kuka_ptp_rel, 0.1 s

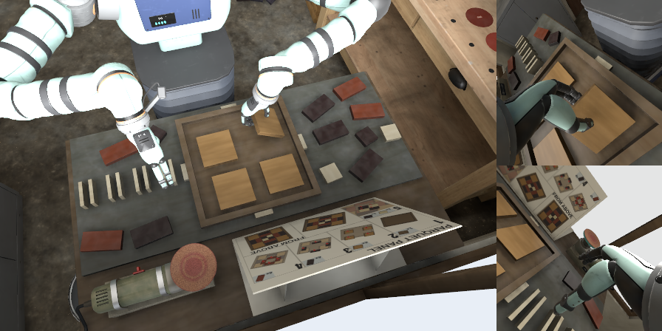R joints 78 59 -53 120 91 -103 99, 501 -129 179, 1 0 -100, 99 14 1, 81, tips 13 -11 103, 20 89 104, 5 89 106. L joints 85 67 -78 124 115 -78 6, 381 155 82, 0 38 -92, 0 92 38, 28, tips 13 -19 104, 20 -60 105, 5 -60 105. Torso joints 236. Base. Camera 846 -43 861, -39 15 -91, 29 96 3

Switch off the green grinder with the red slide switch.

L: PTP_REL {A1 1.25, A2 -3.34, A3 -2.25, A4 -1.31, A5 -0.99, A6 -2.33, A7 3.43}
L: GRIP(28.2)
